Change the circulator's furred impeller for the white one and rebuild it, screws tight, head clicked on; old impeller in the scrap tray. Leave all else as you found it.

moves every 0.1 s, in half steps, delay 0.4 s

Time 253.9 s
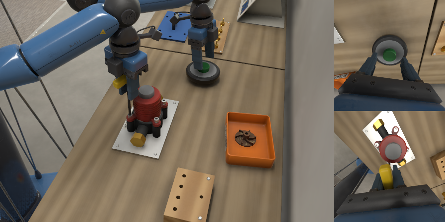C544 R477644411500600500578500437022e407604377 L532664473513599491556500583066e445605468

R522500474500388500500
R533500471500388500500
R546500476500388500500
R556500486500388500500
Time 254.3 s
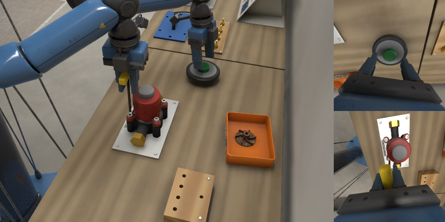C544 R478640410500600500599500489022e408603377 L532664472513599491556500583066e445605468

R563498502500388500500
R563498518500388500500 L500500500
R555498536501388498500
R541498549501388498500
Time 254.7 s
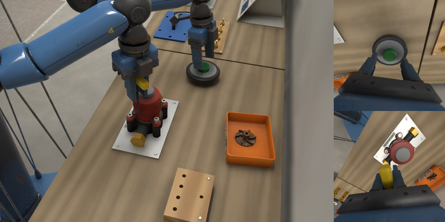C544 R485640404500600500574500568022e413602377 L532664472513599491556500583066e445605468

R525498553500388500500
R510498554500388500500
R498498547501388498500
R490498538501388498500
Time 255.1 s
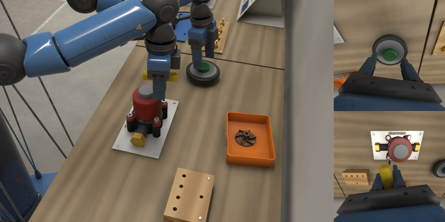C544 R498640408499600500498500600022e425595381 L532664472513599491556500583066e445605468

R489500526502388501500
R493500517502388501500
R497500505500388500500
R500502500500388500500
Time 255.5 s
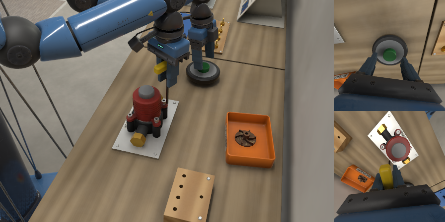C544 R501640419500600499423500564022e429591387 L532664472513599491556500583066e445605468

R500504500500390500500
R502504501500390500500
R499506502500388500500
R499504502500396500500
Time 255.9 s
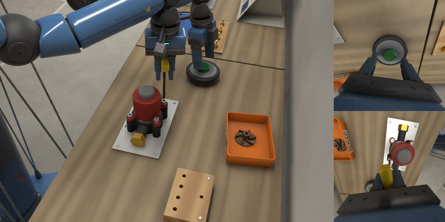C544 R500640423500600500401500484022e429591388 L532664472513599491556500583066e445605468

R500502500500436500500
R500502500500476500500
R500508500
R500514500
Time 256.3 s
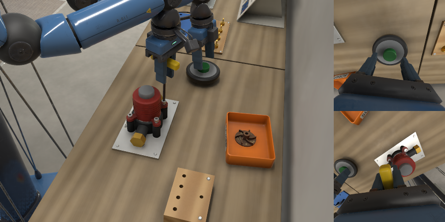C544 R500641423500600500447499415022e429590388 L532664472513599491556500583066e445605468

R498510499
hold
hold
hold
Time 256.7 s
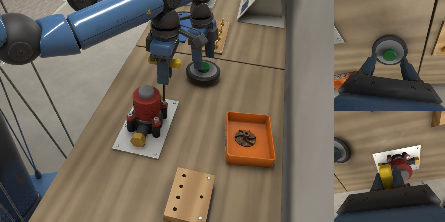C544 R500643424500600499474499403022e429590388 L532664472513599491556500583066e445605468

R501504498500546500500
R499504497500592500500
R499504497500608500500
R498504499500610500500
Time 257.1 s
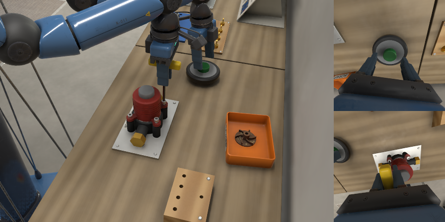C544 R500643424500600500474500403022e429591388 L532664472513599491556500583066e445605468

R498504499500610500500
R498504499500610500500
R500504500500610500500
R500504500500612500500
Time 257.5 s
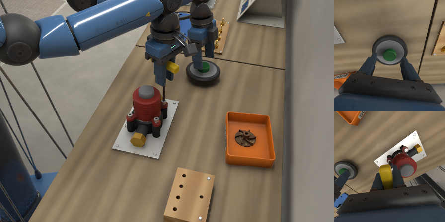C544 R500644423500600500428500431022e429591388 L532664472513599491556500583066e445605468

R500504500500612500500
R500504500500610500500
R500504500500610500500
R500504500498610499500
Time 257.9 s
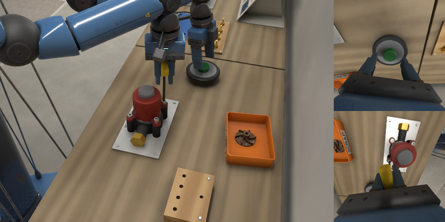C544 R500644423500600500400500496022e428591388 L532664472513599491556500583066e445605468

R500504500498610499500
R500504500501610498500
R500504500501610498500
R500504500500610500500
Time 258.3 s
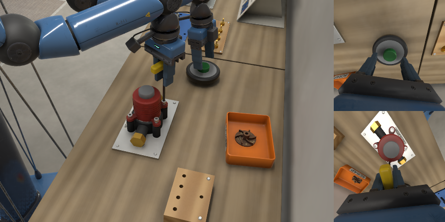C544 R500644423499600500437500578022e428591388 L532664472513599491556500583066e445605468

R502504501498610499500
R502504501498610499500
R501504498500612500500
R501504498501610498500
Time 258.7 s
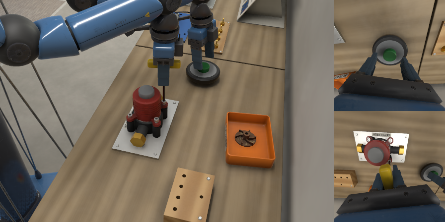C544 R499644424500600500514500599022e428591388 L532664472513599491556500583066e445605468

R501504498498610499500
R503504499498610499500
R501504498498610499500
R501502498498610499500
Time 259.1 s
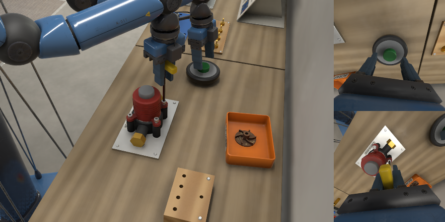C544 R500644424499600500583500556022e429591388 L532664472513599491556500583066e445605468

R501502498498610499500
R501500498500602500500
R501492498500560500500
R501486498500508500500
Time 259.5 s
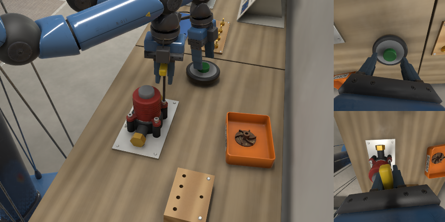C544 R500644424500600500597500478022e429591388 L532664472513599491556500583066e445605468

R500488500498454499500
R497494501498414499500
R497498501500396500500
R497500501502394501500
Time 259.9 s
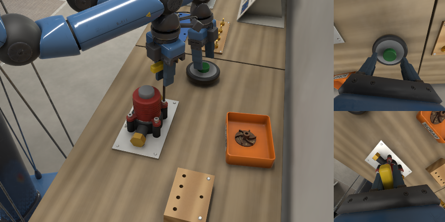C544 R500643424500600500562500422022e429591388 L532664472513599491556500583066e445605468

R500500500500394500500
R500500500500394500500
R498498499500392500500
R498498499500394500500
